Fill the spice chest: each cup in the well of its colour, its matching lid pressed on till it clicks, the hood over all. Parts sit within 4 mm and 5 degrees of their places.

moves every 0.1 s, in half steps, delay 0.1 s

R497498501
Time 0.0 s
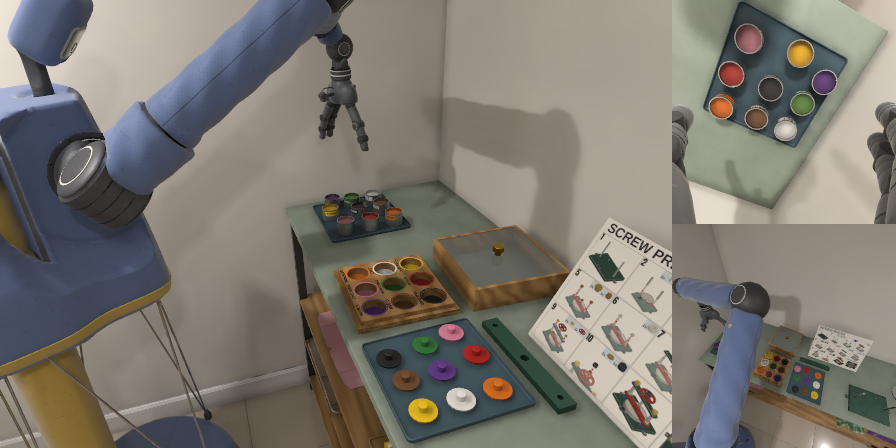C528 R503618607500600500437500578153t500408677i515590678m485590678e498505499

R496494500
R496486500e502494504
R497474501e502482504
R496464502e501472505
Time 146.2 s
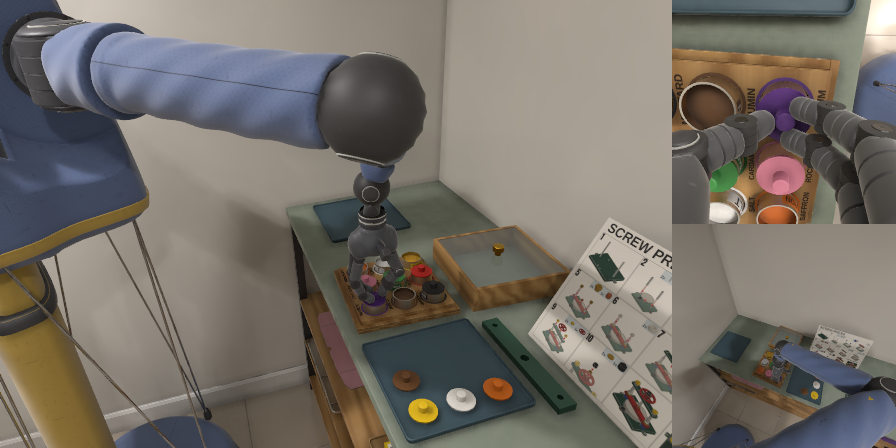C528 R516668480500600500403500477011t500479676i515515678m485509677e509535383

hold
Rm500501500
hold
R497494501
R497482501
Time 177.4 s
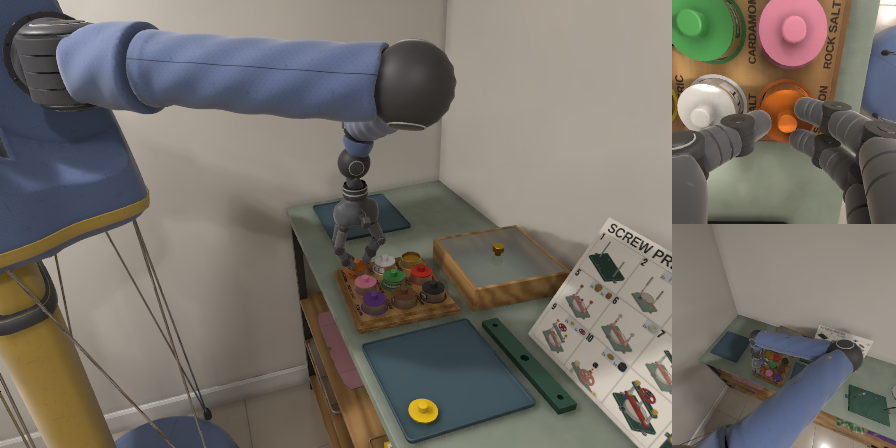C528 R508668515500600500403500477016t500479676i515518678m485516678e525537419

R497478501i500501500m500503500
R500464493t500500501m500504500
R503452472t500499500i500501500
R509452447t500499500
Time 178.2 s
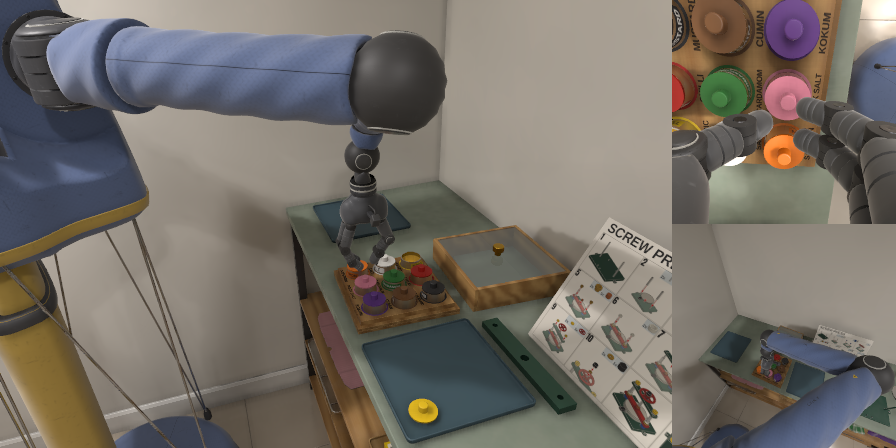C528 R513659493500600501403500477019t500479676i515520678m485520678e514533393

R522504399
R522504399
R520502398
R521502396
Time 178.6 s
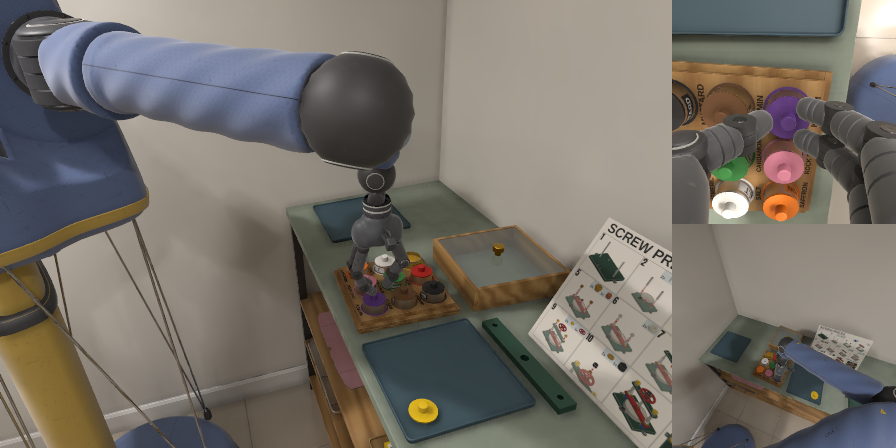C528 R519660470500600501403500477019t500479676i515520678m485520678e501534372

R521504396
R521504396
R520504398
R522504399e432504442
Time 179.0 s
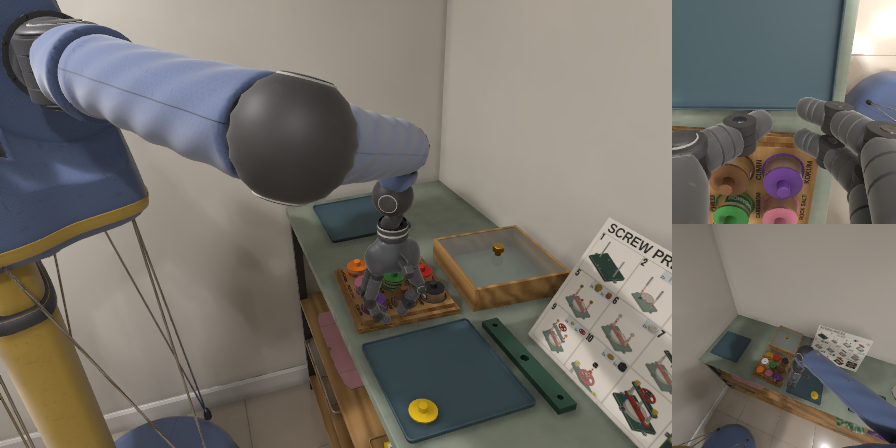C528 R525661447500600501403500477019t500479676i515520678m485520678e486534355

R520502398e430508446
R521504396
R520506398
R520512402
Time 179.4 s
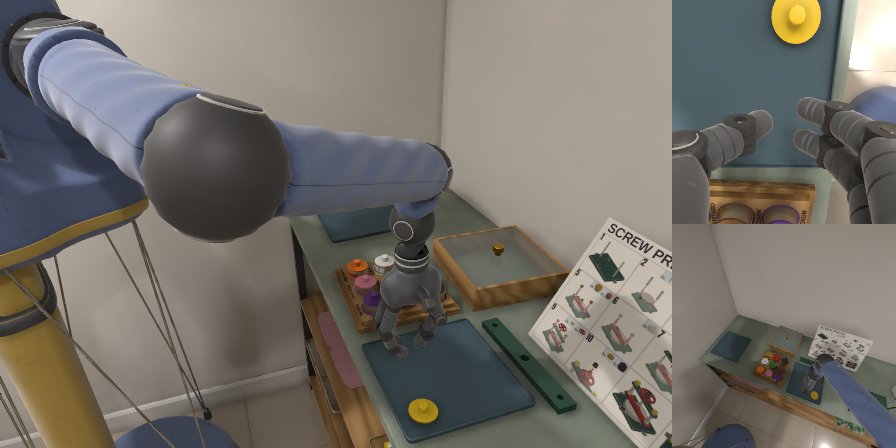C528 R531663424500600501403500477019t500479676i515520678m485520678e472535344

R519518411
R514524427e471506482
R508524453
R503516476
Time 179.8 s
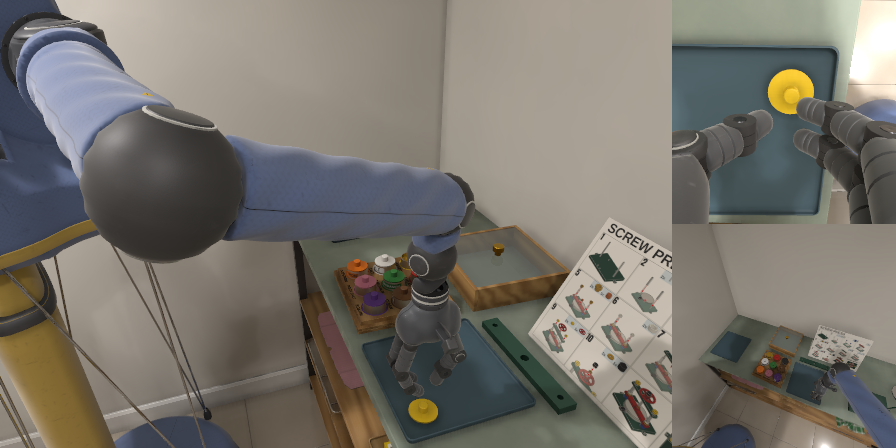C528 R535669408499600501403500477019t500479676i515520678m485520678e465535339

R500506493
hold
R497496501
hold
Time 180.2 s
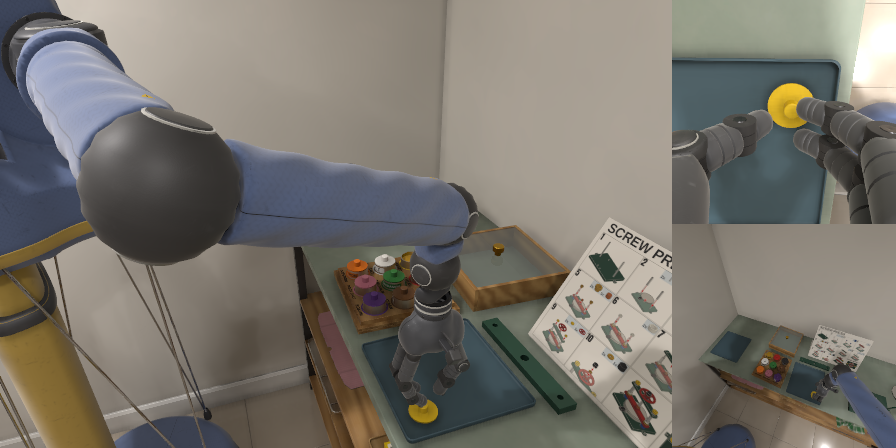C528 R535670407500600500403500477019t500479676i515520678m485520678e465535339

hold
R493506500
R490516501
R490526501
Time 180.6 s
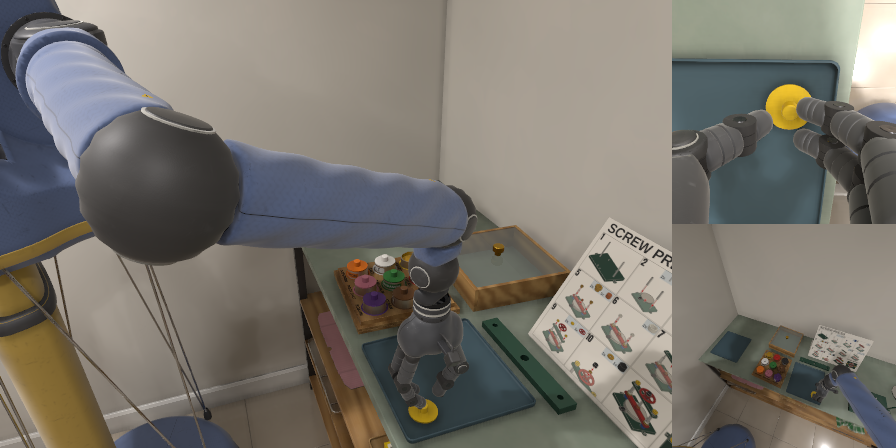C528 R534672407500600500403500477019t500479676i515520678m485520678e465535339

R493530500
R496526500
R497516501
R497506501
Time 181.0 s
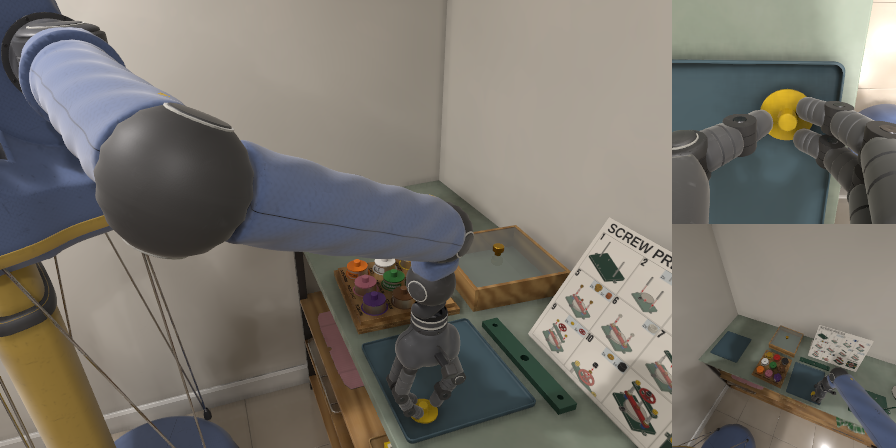C528 R534678407500600500403500477019t500479676i515520678m485520678e468535341

hold
hold
hold
hold
Rt500504500i500496500m500496500
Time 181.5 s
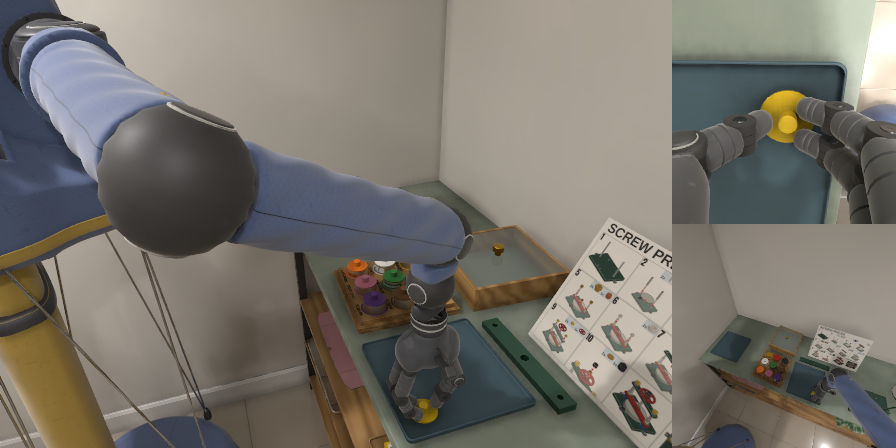C528 R534678407500600500403500477019t500479676i515520678m485520678e468535341

hold
Rt500499500i500496500m500496500
Ri500496500m500496500
Ri500495500m500495500
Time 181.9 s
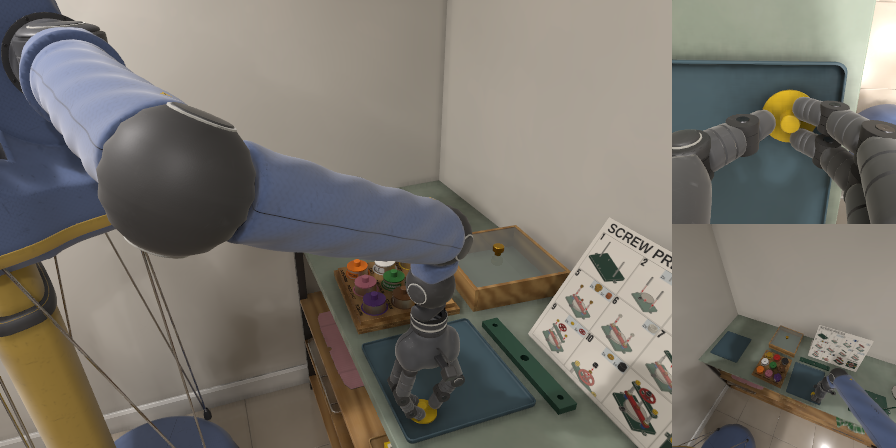C528 R534678407500600500403500477014t500479676i515516678m485515678e468535341

hold
Ri500495500m500495500
Rt500501500i500499500m500499500
R497498501t500504499i500498499m500498499
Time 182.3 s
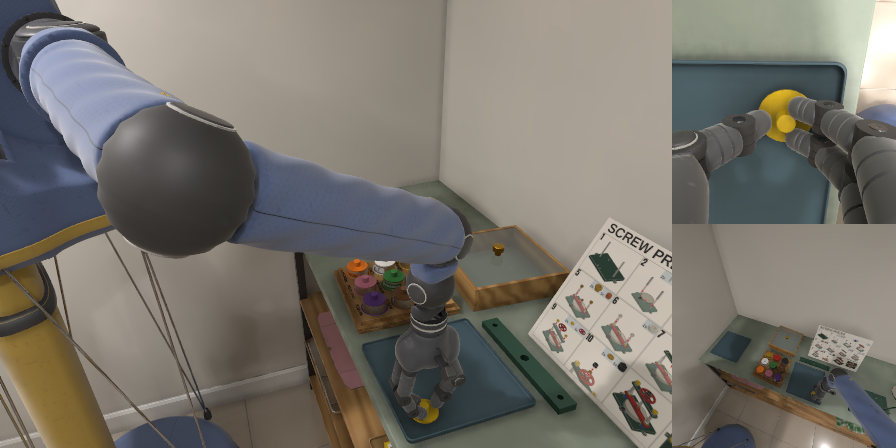C528 R534678407500600500403500477011t500478677i515511678m485511678e468535341

Rt500506498i500498498m500498498
R497490501t500506498i500497498m500497498
R497476501t500506498i500496498m500496498
R498456508t500506498i500495499m500496499
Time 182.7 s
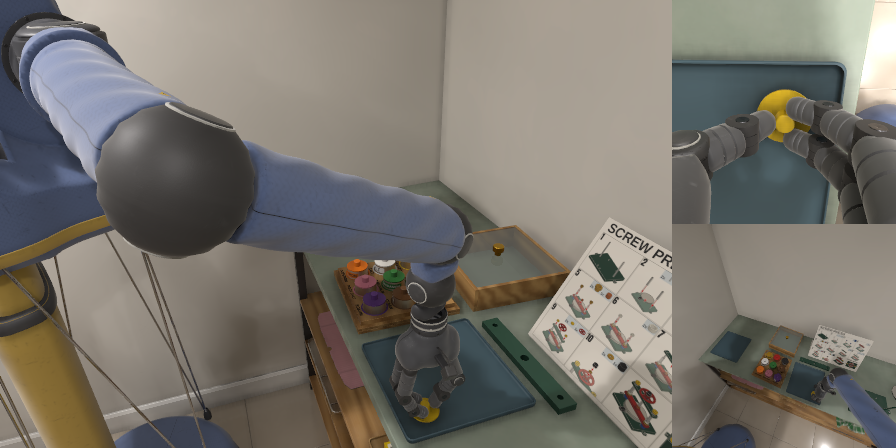C528 R534676407500600500403500477007t500482676i515511677m485510677e467535340

R500436523
R502430546e505502503
R505438573i500495498e530508520
R507454593
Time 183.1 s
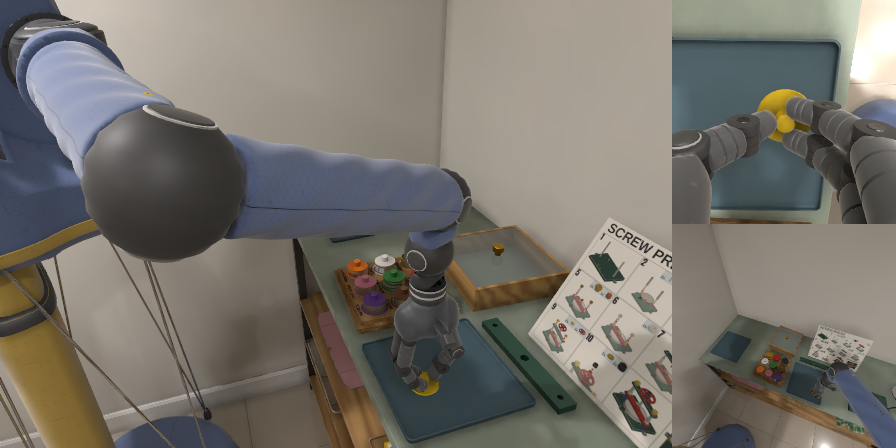C528 R534663416500600501403501477006t500482675i515510677m485509677e468536341

R510468602
R509480604t500504499i500496499
R509486604t500503499i500497499m500499500
R507488603
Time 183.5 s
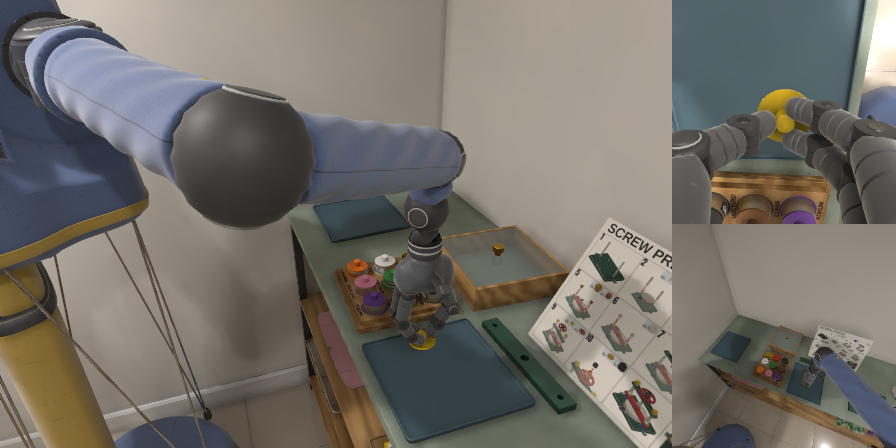C528 R537659439500600500403500477006t500482676i515510678m485509677e484534353

R506490605m500498500
R506490605
R506490605
R508490606
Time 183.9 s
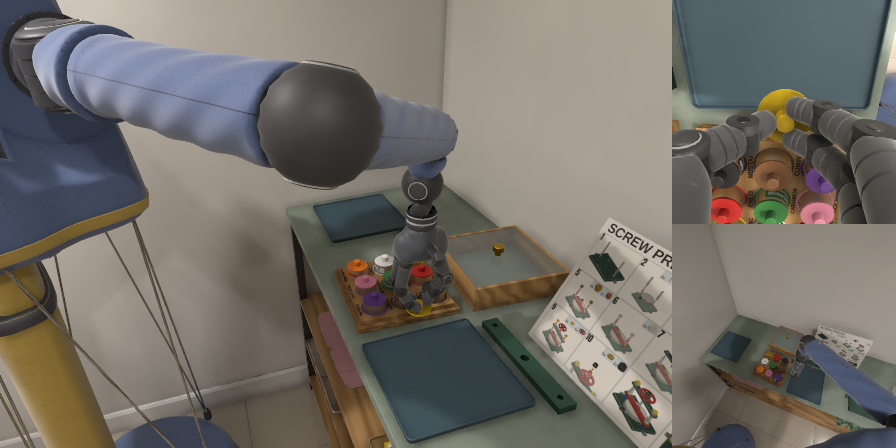C528 R538657462500600500403500477006t500482676i515510678m485509678e499533369

R509492604e563492581
R507492603e560492586
R507490603e556496585
R505490604e553496586
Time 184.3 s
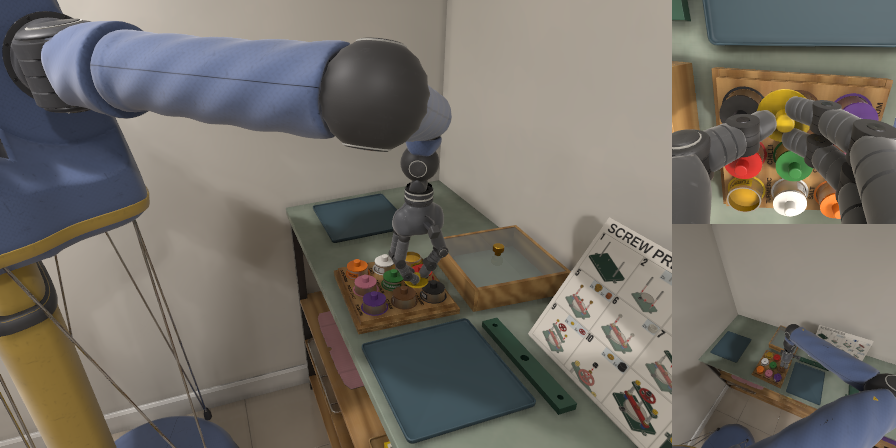C528 R540656485500600500403500477006t500482676i515510678m485509678e512531389

R509490604e546494589
R509492604
R507494603
R505502599
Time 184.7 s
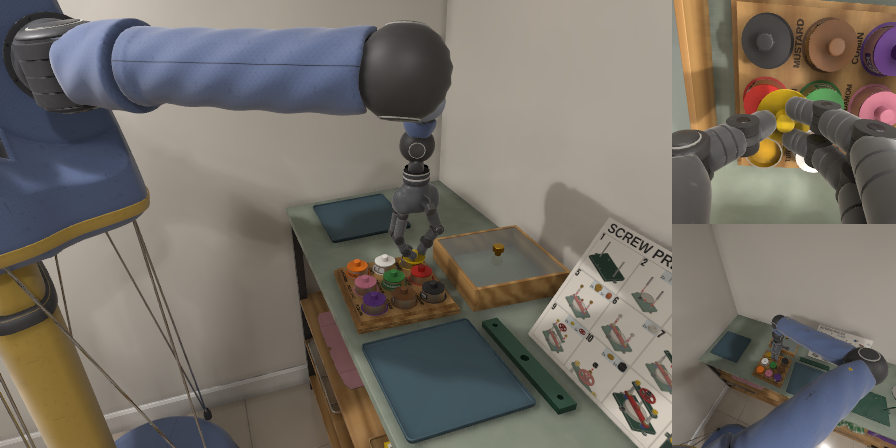C528 R542655508500600500403500477006t500482676i515510678m485509678e522530410

R504512589
R505518569
R503520542
R499514518t500505498i500495498m500497498
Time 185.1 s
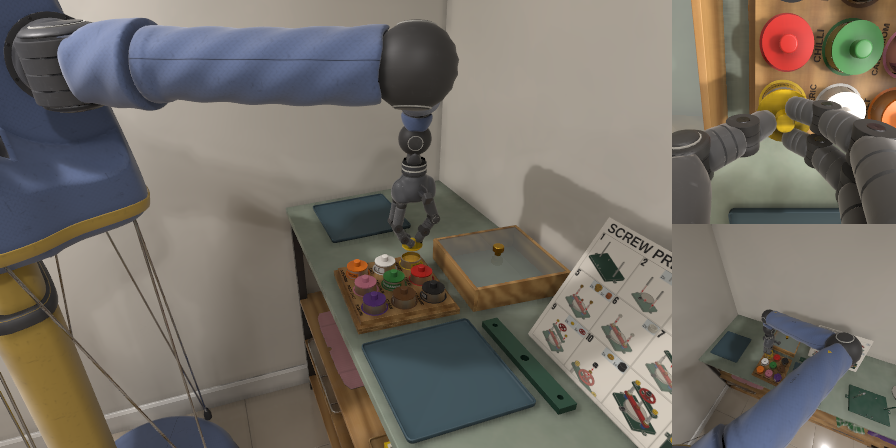C528 R544659523500600499403499477006t500482676i515510678m485509678e526533425

R497502505t500504499i500496499m500498499
hold
hold
hold
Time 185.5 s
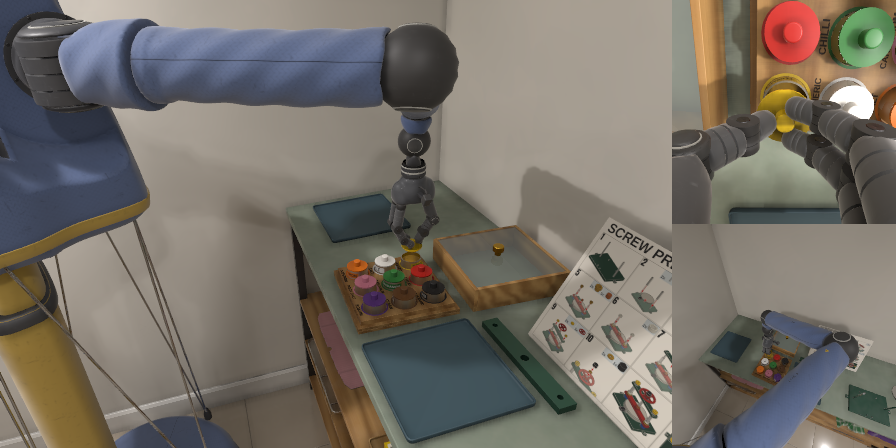C528 R544660524500600500403500477006t500482676i515510678m485509677e526533426

R497508501
R496520500
R494528499e502508508
R497528498e503510511
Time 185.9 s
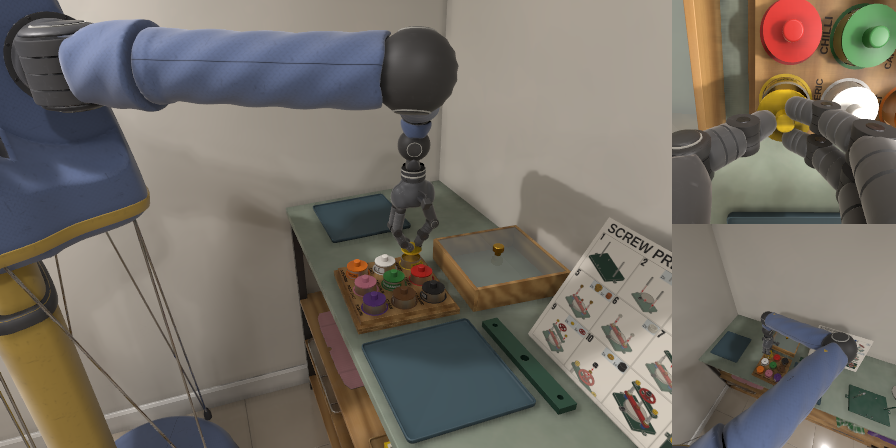C528 R543664524500600500403500477006t500482676i515510678m485509677e527534427

R497520501
R496514500
R497510498
R497510498
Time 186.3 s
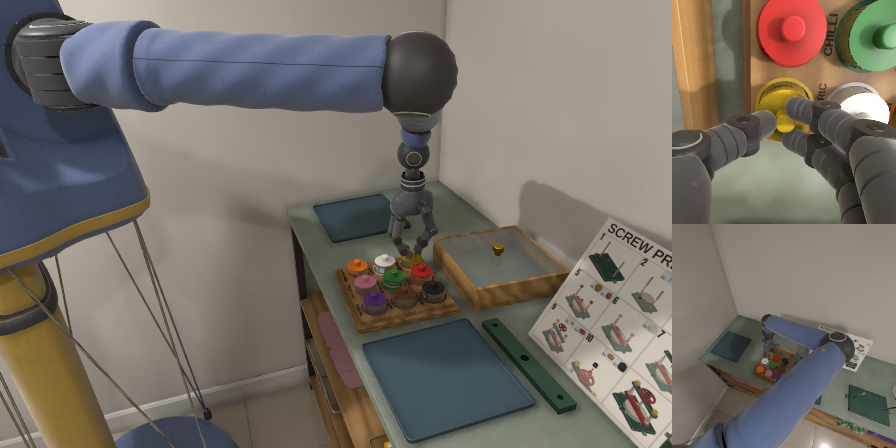C528 R543668524500600500403500477006t500482676i515510678m485509677e527536427

R498514499t500505498i500495498m500497499
R498518499t500506498
Rt500507498m500496498
R497516498500500500500
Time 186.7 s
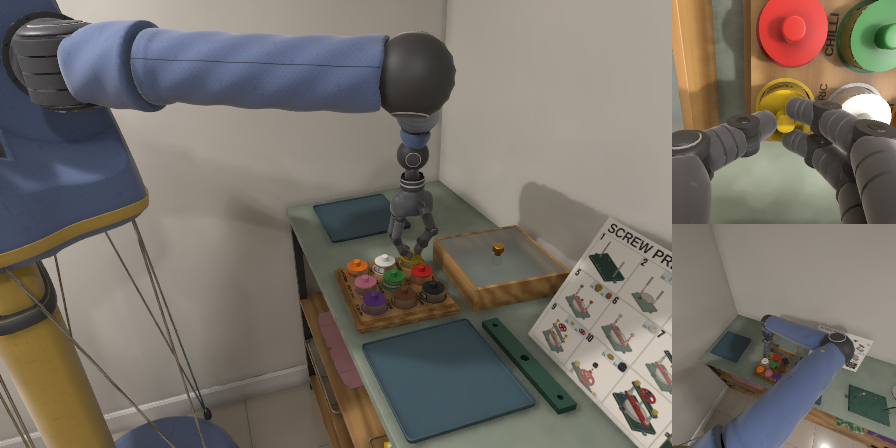C528 R544668524501600500403501477005t500482675i515510677m485509677e527536428

R497508498m500496499
R497498498
hold
Rt500506498i500494498
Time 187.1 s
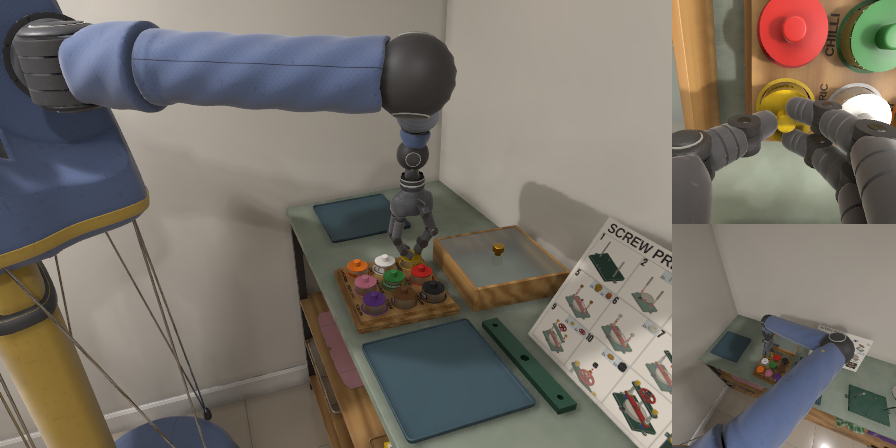C528 R544668524501600500403501477005t500483676i515511677m485509677e527536427

R496498500
hold
Rt500504499i500495499m500497499
Rt500501500i500499500m500499500
Rt500499500i500501500m500501500
Rt500498500i500503500m500502500
Rt500497500i500504500m500504500
Rt500495500i500505500m500505500
Rt500485500i500517500m500519500
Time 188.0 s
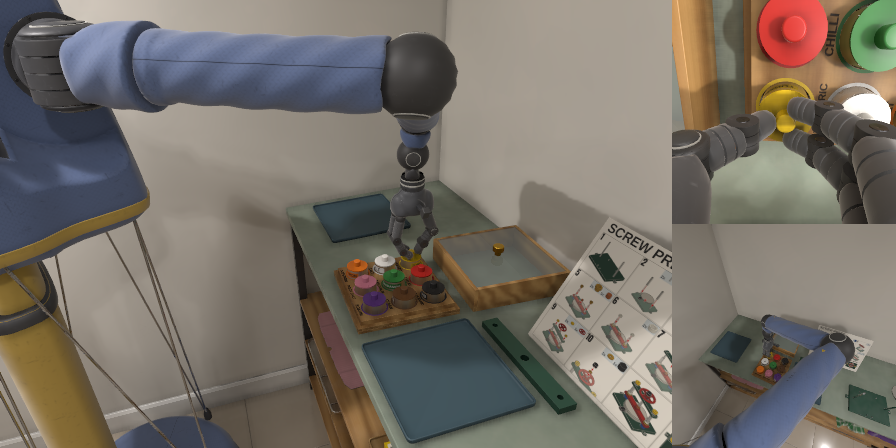C528 R544668524500600500403501477009t500481676i515513677m485511677e527536427

Rt500481500i500522500m500524500
Rt500484501i500521500m500523500
Rt500498501i500516500m500517500
Rt500504500i500502500m500501500
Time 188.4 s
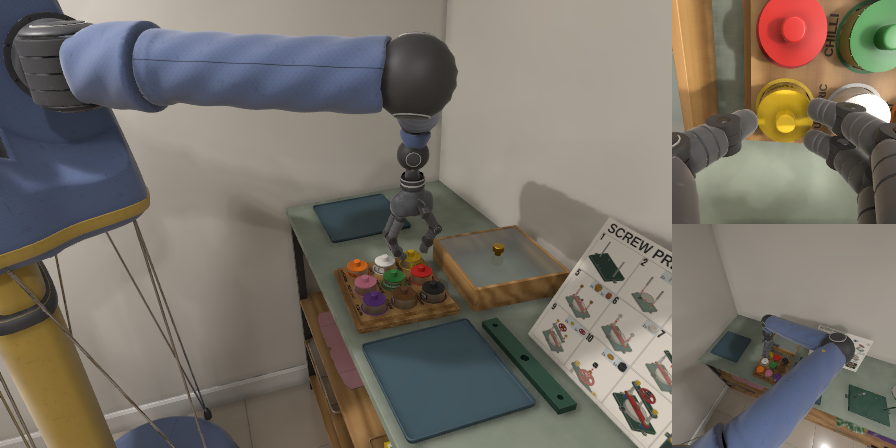C528 R543668524500600500403500477051t500462676i515535677m485535677e527536427

Rt500506500i500495501m500494501
Rt500503500i500493501m500492501
hold
Ri500497500
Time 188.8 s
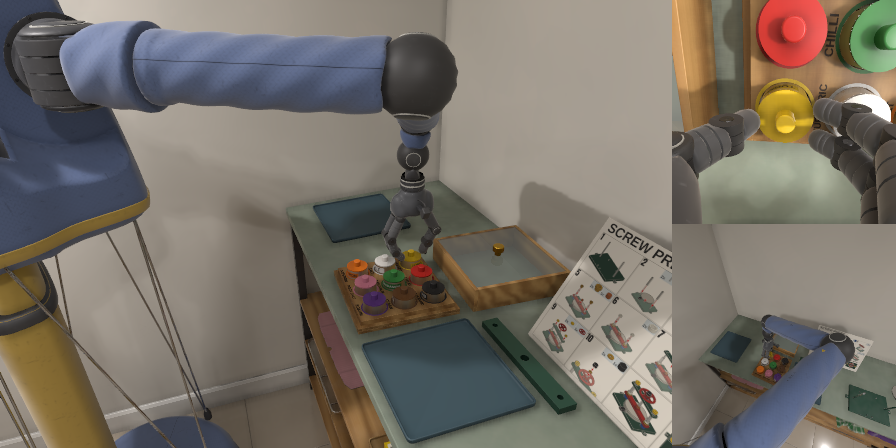C528 R543668524500600500403500477042t500468676i515532678m485532678e527536427

hold
hold
hold
R497492501
R497482501
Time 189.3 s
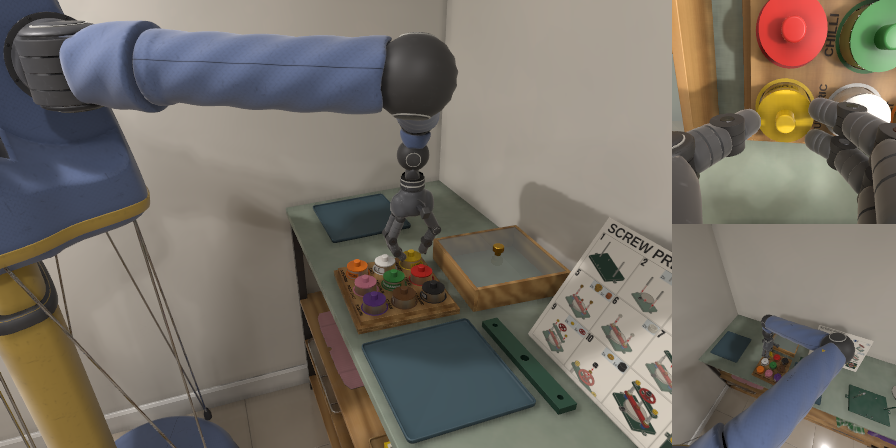C528 R543668524500600500403500477040t500468677i515531678m485531678e527536427

R498468499
R504446498
R515428498
R542428493
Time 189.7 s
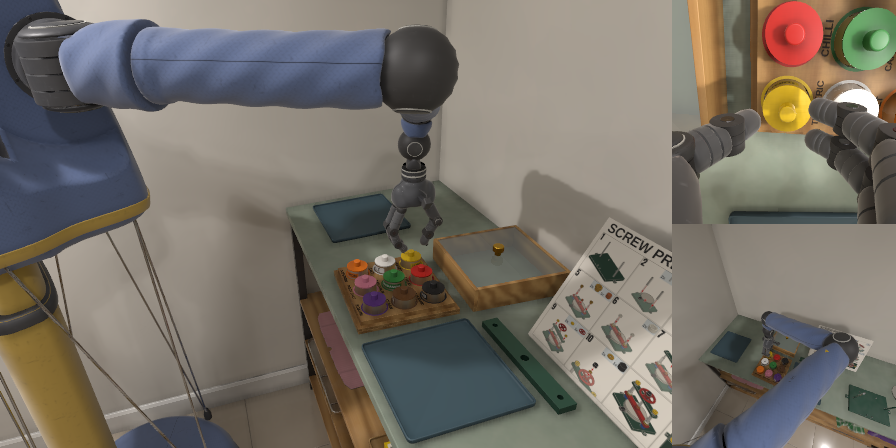C528 R545658523501600500403501477040t500468677i515531678m485531678e526532424

R569436491e500470500
R586452487e502474508
R594464485498502499500
R597476484
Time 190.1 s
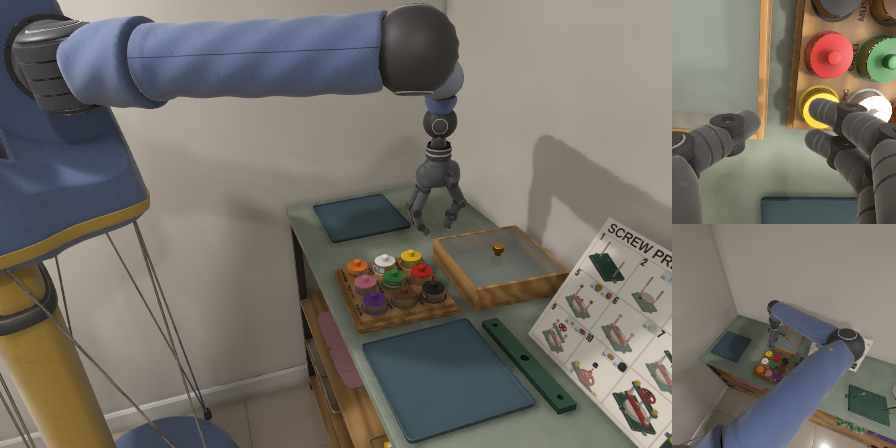C528 R564647521500600500403500478040t500468677i515531678m485531678e526526425

R597482484
R597486484
R595490483499502497500
R588502483e510502546
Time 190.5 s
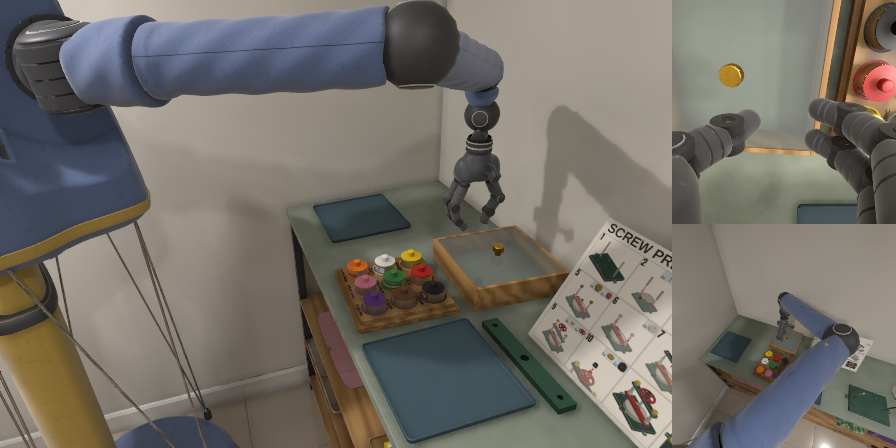C528 R586645517499600500402500478040t500468677i515531678m485531678e528526431

R576512488
R550518491
R526518495
R508508498
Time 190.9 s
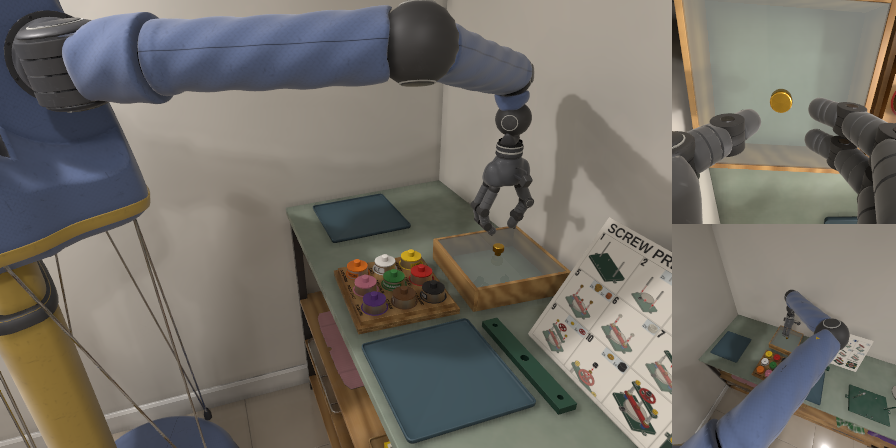C528 R599648515500600500402500479040t500468677i515531678m485530678e529527438

hold
R496498500
hold
hold
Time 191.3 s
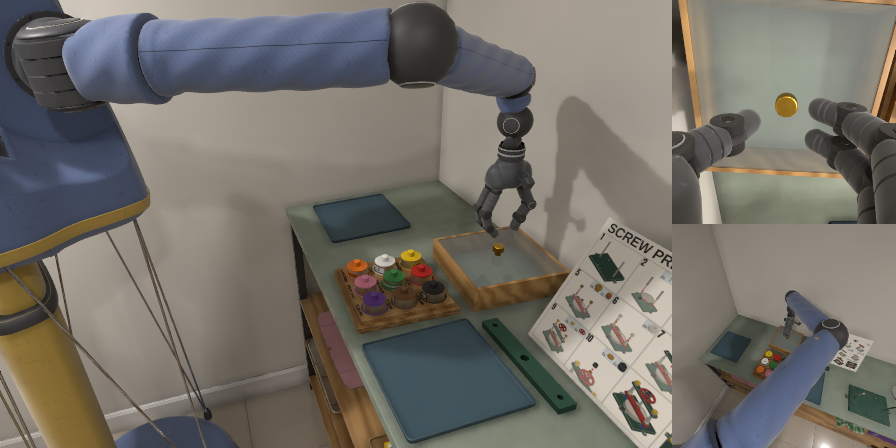C528 R599649515501600500402501479040t500468677i515531678m485530678e529527438

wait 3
R496496500
hold
hold
R495506501
R493520503
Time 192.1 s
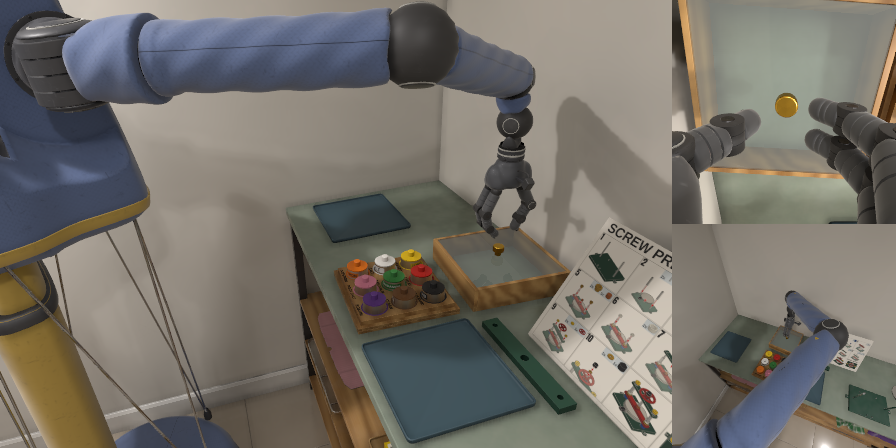C528 R599649515501600500402501479040t500468677i515531678m485530678e529528438

R493536503
R495546504
R495546504
R495540501
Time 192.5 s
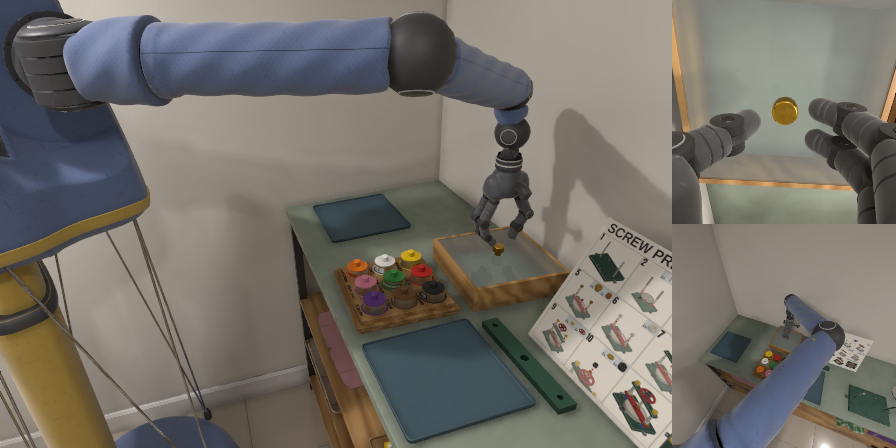C528 R598659516500600500402500479040t500468677i515531678m485530678e529533441

R497526498
R497516498
R497504501
hold
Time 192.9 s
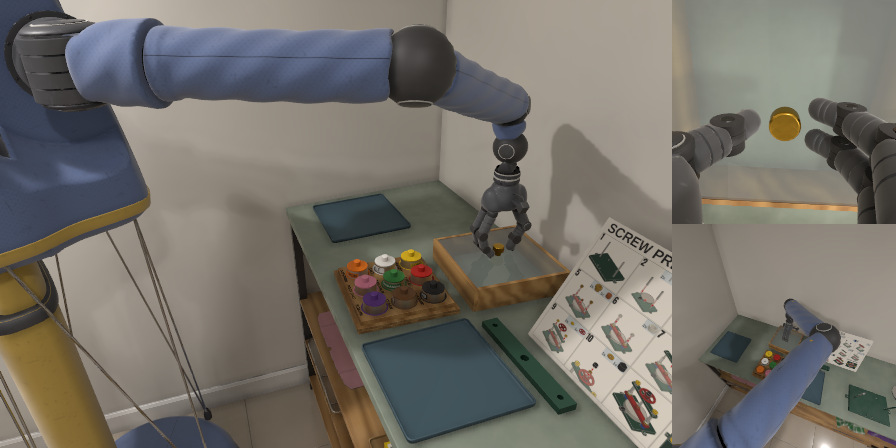C528 R598665516500600500402500479040t500468677i515531678m485530678e529536441

R497496501
hold
Rt500504500i500496500m500495500
Rt500505500i500495500
Rt500505500i500495500m500495500
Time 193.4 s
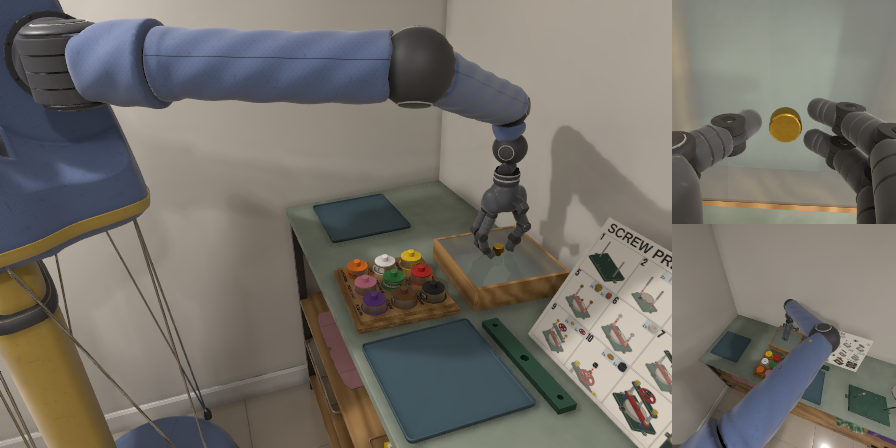C528 R598665516501600500402501479034t500471677i515528678m485527678e529536442

Rt500505500i500495500m500495500
Rt500505500i500495500m500495500
Rt500505500i500495500m500494500
Rt500505500i500495500m500494500
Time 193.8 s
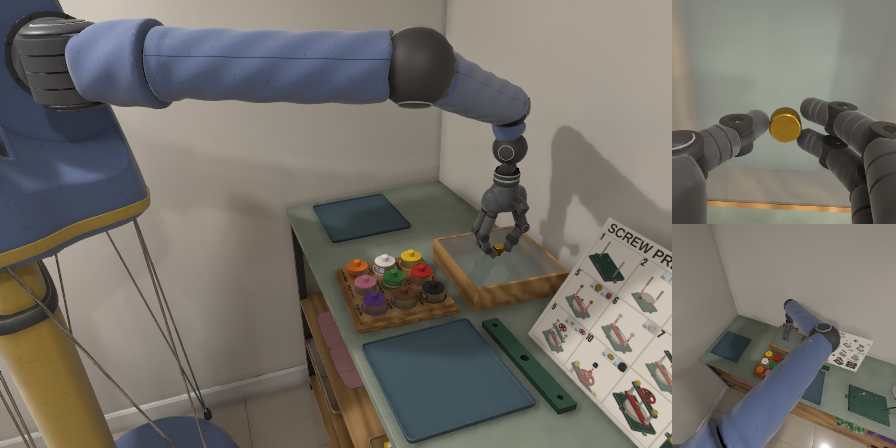C528 R598665516501600500402501479023t500477677i515522678m485521678e529536441

Rt500499500i500495500m500494500
Ri500495500m500498500
Rt500506498i500497499m500496498
Rt500517494i500491496m500490496
Rt500520493i500489495m500488495
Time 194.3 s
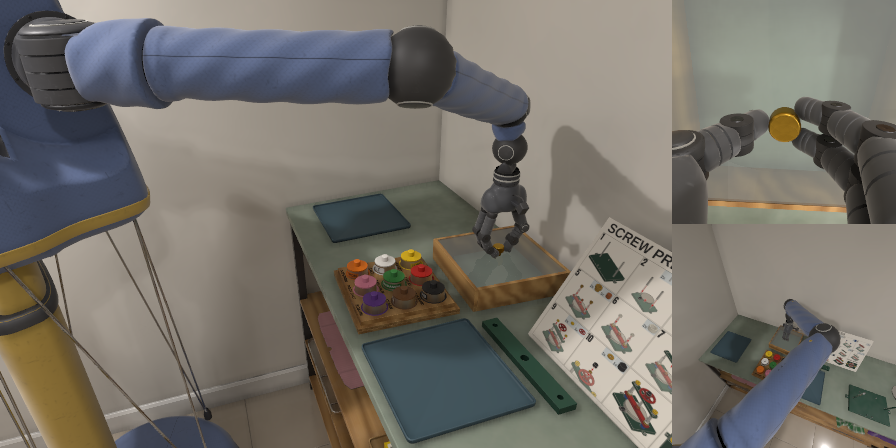C528 R598665516501600500402501479018t500477677i515518678m485517678e529536442

R496494500i500489495m500488495
R496482500t500518493i500488495m500487495
R496466500
R497438501t500520491i500485494m500485494
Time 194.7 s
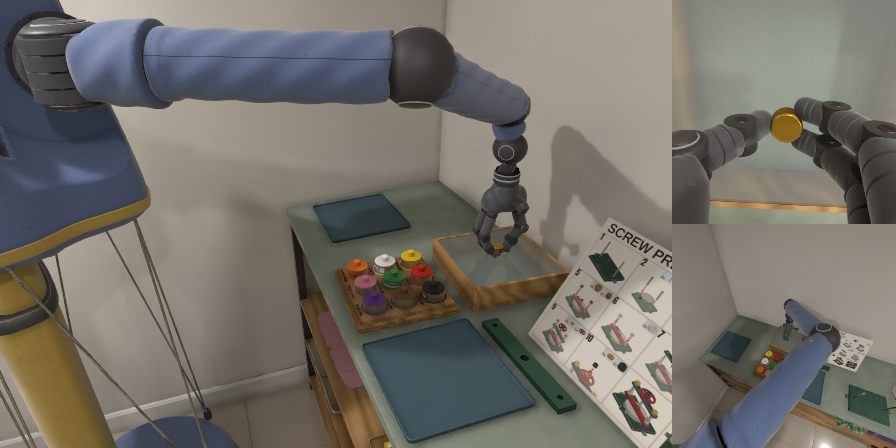C528 R598664516501600500402500479016t500480676i515518678m485517678e529535440

R495414501t500522490i500484493m500483493
R478406498t500523489i500483493m500482492
R459410494t500523490e493460473
R435430488e491454462
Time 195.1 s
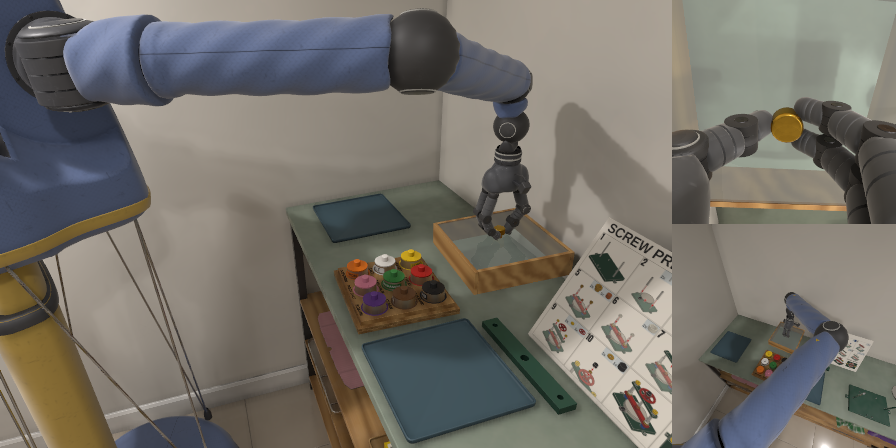C528 R595647515501600500402501479015t500480676i515518678m485517678e528526433

R412452486501500503500e487456452
R399472481e486480447
R398482480e484494446
R397492481
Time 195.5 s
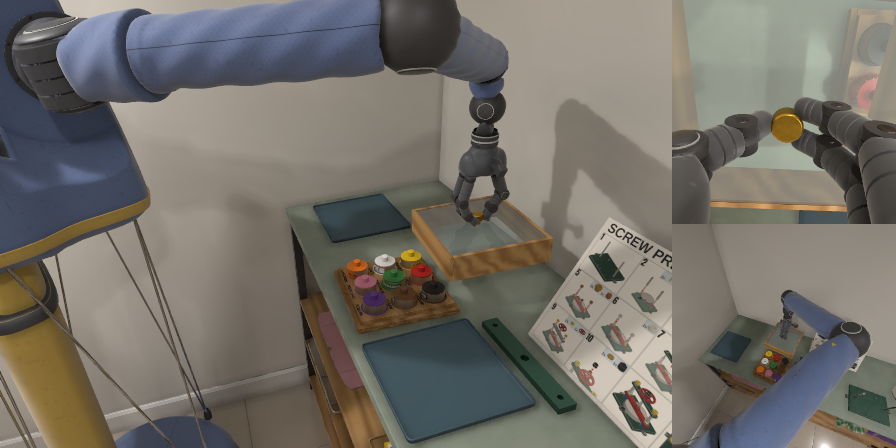C528 R577638511501600500402501479015t500480676i515518678m485517678e524519419

R397494481
R398490482499498502500
R396492483e485504456
R394496482e485506460
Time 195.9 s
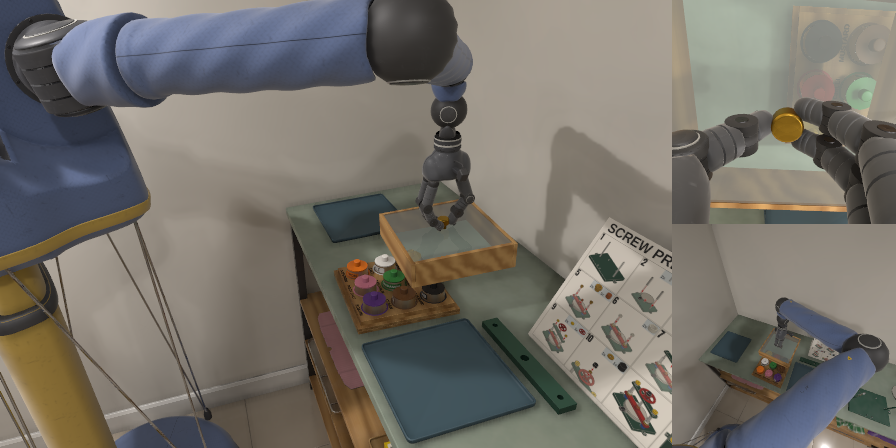C528 R555638507501600500402501478015t500480676i515518678m485517678e521520407

R398500482e486508466
R407510483e488514467
R422516485e491514480
R445520490e495510485
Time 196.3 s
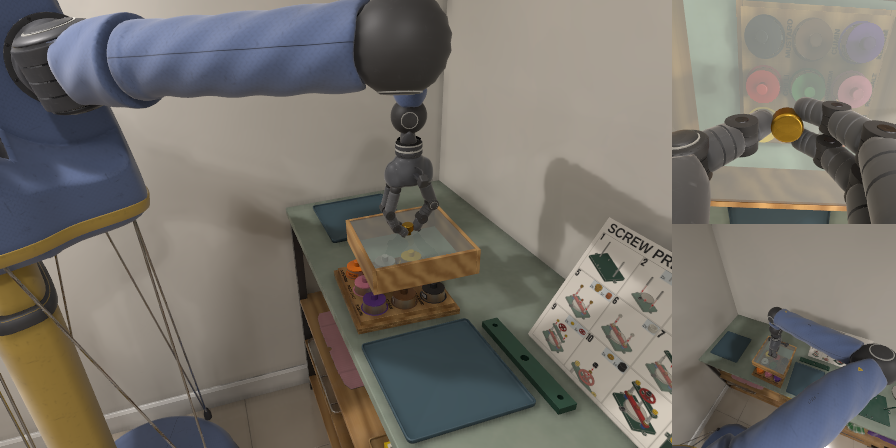C528 R534640502501600500402501478015t500480676i515518678m485517678e518522401

R470516496
R486506501
R493500500
hold
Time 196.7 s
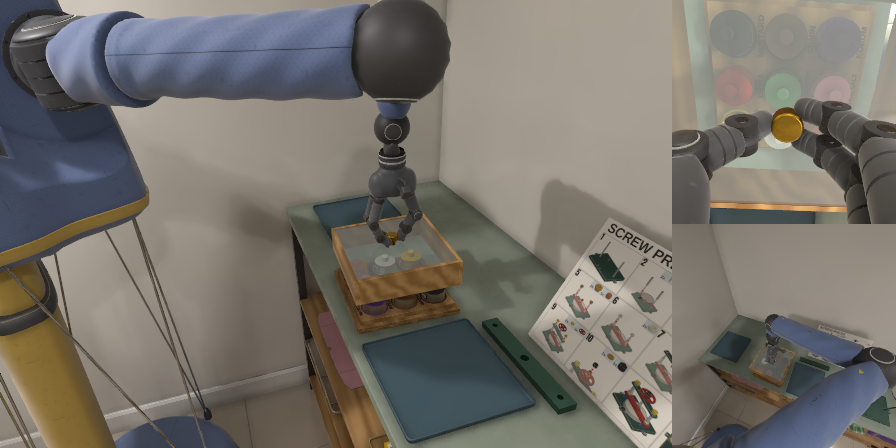C528 R529644501501600500402501478015t500480676i515518678m485517678e518523400

hold
R497508501501498503500
R499526502
R500542500499498502500
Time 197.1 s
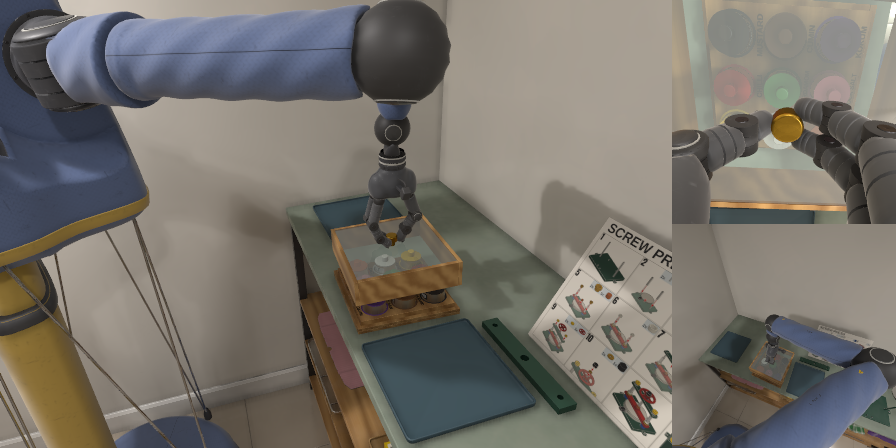C528 R529646501499600500403499477015t500480676i515518678m485517678e518525401

R500550500499498502500
R497540501
R497522501
R496512500
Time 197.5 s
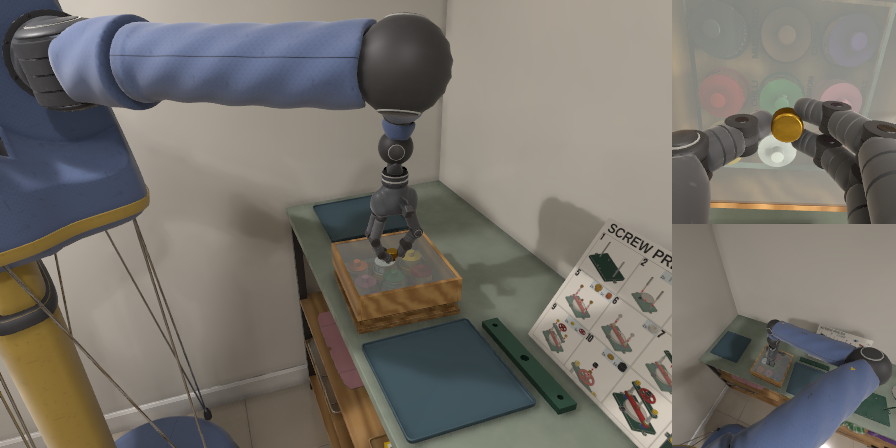C528 R529657501498600499403498476015t500480676i515518678m485517678e519529404

R496510500
R496508500
R497506501
hold
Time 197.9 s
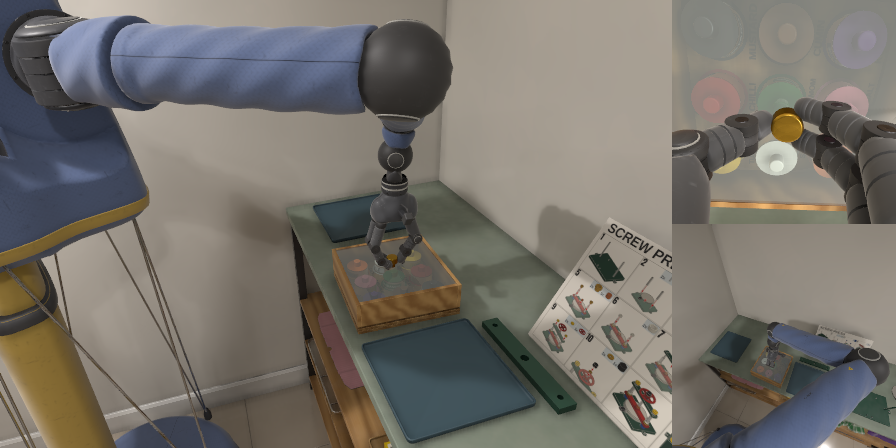C528 R529660501498600499403498476015t500480676i515518678m485517678e520530404

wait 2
R497496501t500517493i500486495m500486495
Rt500506498i500495498m500495498
Rt500499500i500501500m500501500
Rt500498500i500502500m500502500
Rt500497500i500503500m500503500
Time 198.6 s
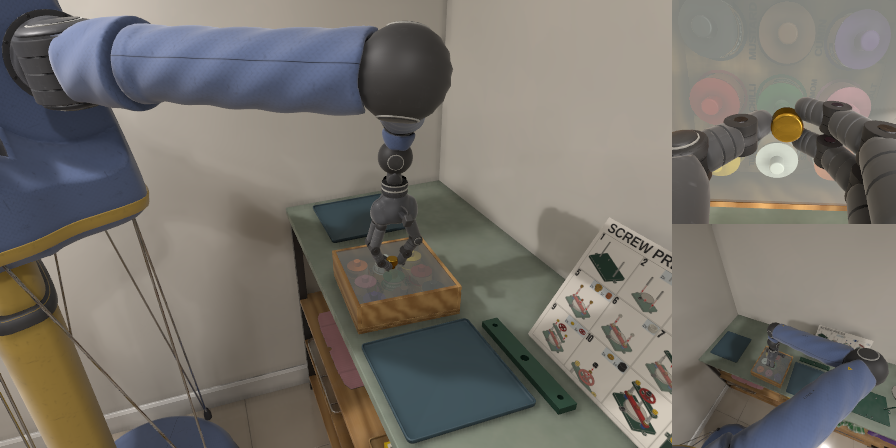C528 R529661501498600500403498476019t500478676i515520678m485519678e520530404

Rt500496500i500504500m500504500
Rt500490500i500511500m500512500
Rt500492500i500509500m500510500
Rm500506500
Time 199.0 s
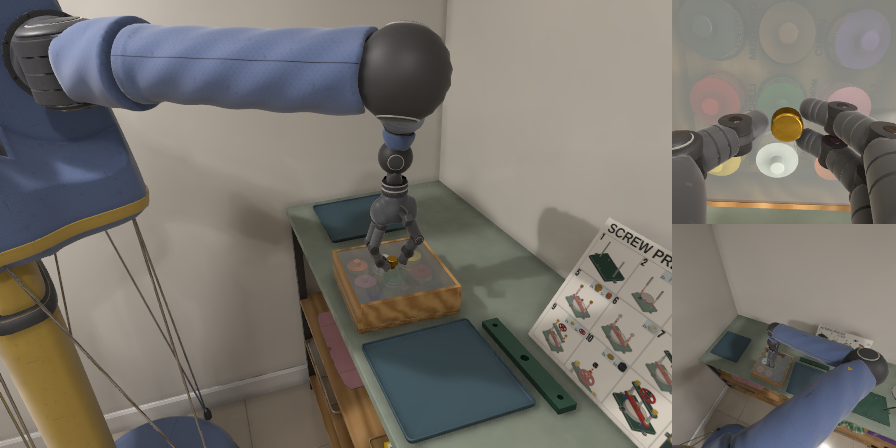C528 R529661501498600500403498476034t500471677i515527678m485527678e520530404

hold
hold
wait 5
R497494501
R497484501
